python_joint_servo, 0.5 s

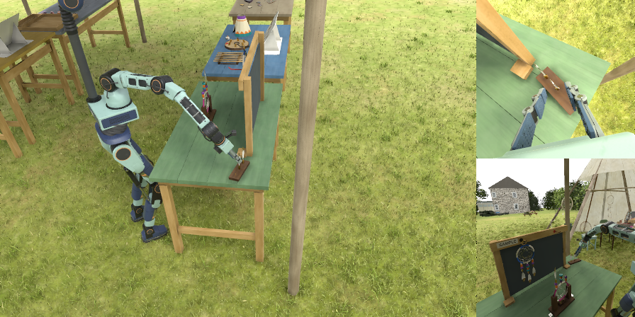R joints 59 77 -18 45 55 59 83, 442 -602 111, 49 5 -87, 8 -100 -1, 46. Torso joints 403. Base. Camera -333 -1994 1360, 39 68 -62, 85 -52 -5
arm.servo_j([1.034, 1.353, -0.312, 0.790, 0.963, 1.025, 1.452])
arm.gripper.move(0.046)
torso.move(0.403)
base.move(0.000, 0.000, 0.000)

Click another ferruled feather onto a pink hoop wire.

arm.servo_j([1.015, 1.408, -0.309, 0.719, 0.965, 1.004, 1.491])
